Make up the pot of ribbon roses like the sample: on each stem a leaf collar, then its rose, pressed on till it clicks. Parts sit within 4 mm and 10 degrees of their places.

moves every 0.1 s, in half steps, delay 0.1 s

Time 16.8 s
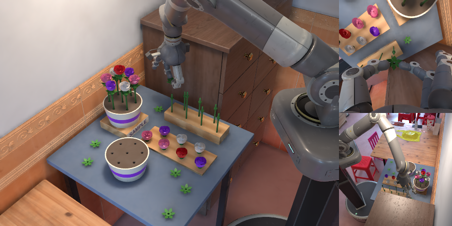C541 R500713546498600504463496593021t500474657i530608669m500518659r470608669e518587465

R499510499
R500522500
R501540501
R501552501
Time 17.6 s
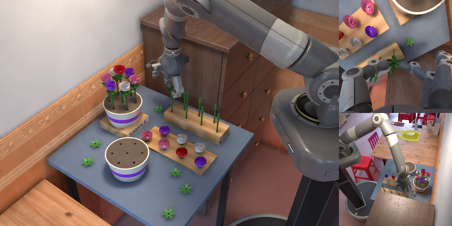C541 R500725547498600504463496593021t500474657i530608669m500518659r470608669e515593469

R500508500
hold
hold
hold
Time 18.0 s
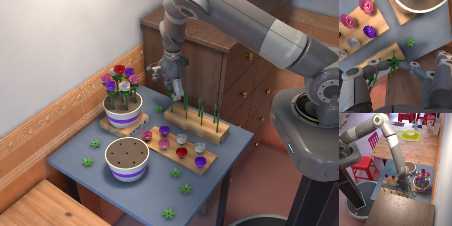C541 R500728546498600504463495593021t500474657i530608669m500518659r470608669e515595469

R500506500
R500512500
R500514500
R500510500t500503499
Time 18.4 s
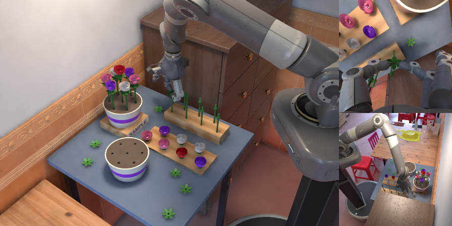C541 R500729546498600504463495593021t500474657i530608669m500518659r470608669e515595470

R500506500t500501499i500504497m500500499r500504497
Rt500497500i500511492m500507500r500511492
Rt500494502i500515489m500511501r500515489
Rt500494501i500512490m500511501r500512490
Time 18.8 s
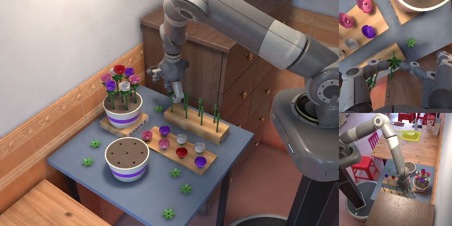C541 R500731547498600504462495593023t500474657i530613666m500520659r470612666e514596470

hold
Rm500503500
hold
hold
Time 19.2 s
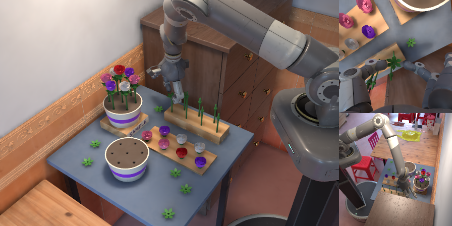C541 R500731547498600504462495593039t500468658i530624657m500530660r470624657e514596470

hold
R500498500t500497500m500503500
R500488500
R500474500
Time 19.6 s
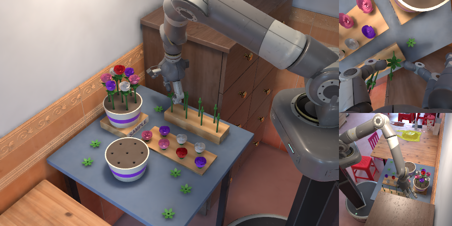C541 R500730547498600504463495593040t500467658i530624657m500531660r470624657e514596470

R501450499e508476479
R501426499e514464474
R499404499
R500386500499502499500
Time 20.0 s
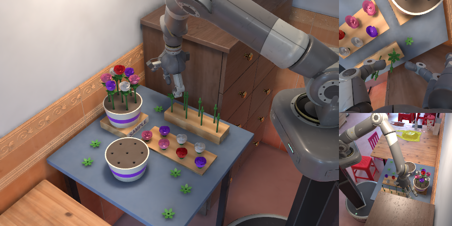C541 R500720546498600504463495593045t500465658i530624657m500533660r470624657e517590466

R506380497500508497500
R512386495500516497500
R522420488500534494500
R530456486499552490500e487506457
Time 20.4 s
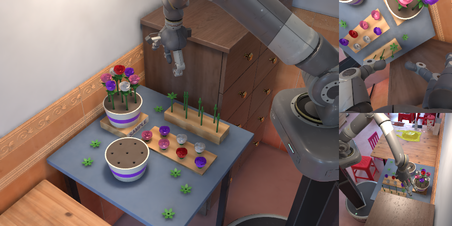C541 R501694546498600505469495595045t500465658i530624657m500533660r470624657e524577459

R524476488499562487500
R517480495499564487500
R508482503498562489500
R498482510497562491500
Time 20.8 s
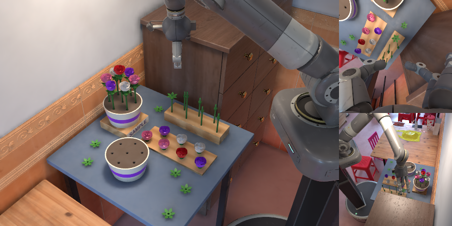C541 R507686543508600504512495599045t500465658i530624657m500533660r470624657e521580451

R487482518495562491500
R476482525495560491500
R468482536495560491500
R459482541493562493500e485554572
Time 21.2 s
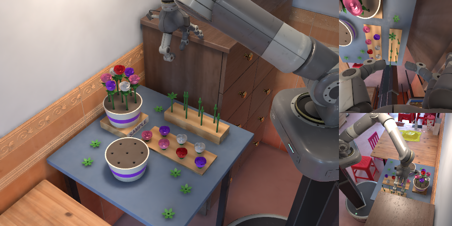C541 R504682547515599496557495582045t500465658i530624657m500533660r470624657e515589456

R447482549492562494500e493558589
R440488553492560497500e502556599
R440518550492550500500e506564595
R449554542493540501500
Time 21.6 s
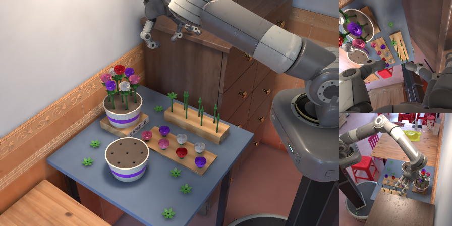C541 R493678557515597483588494547045t500465658i530624657m500533660r470624657e513602475

R471590524496524501500
R490614510i500498502
R504644507i500494506
R512662513i500486515
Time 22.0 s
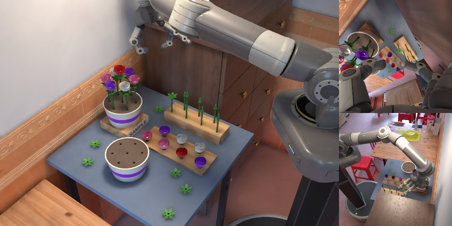C541 R484691561518597483595487527045t500465658i530637644m500533660r470624657e512617485

R511684509i500486515e507570537
R495496510493500507500t500499500i500484518m500501500e504486507 B500500500
Ri500476525
R510494534i500491508
